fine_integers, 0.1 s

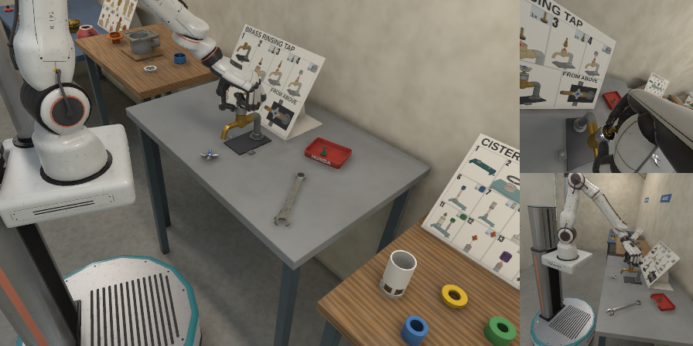R 545 140 972, 3 -1 -100, 95 -32 3, 20, tips 23 35 155, 25 89 157, 9 62 106, -14 57 94, -30 55 84. Base. Camera 223 -875 1570, 28 73 -62, 94 -33 4
54494,13965,97158,25329,18133,263,1964,2346,3455,15481,2460,8938,15699,923,6161,10550,-1417,5694,9365,-3020,5524,8414,0,0,0

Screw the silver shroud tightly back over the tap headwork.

54399,13959,97199,27879,13846,181,291,2446,4279,15275,2560,8390,15396,924,6110,10092,-1417,5695,8967,-2970,5623,8063,-2,-2,-2
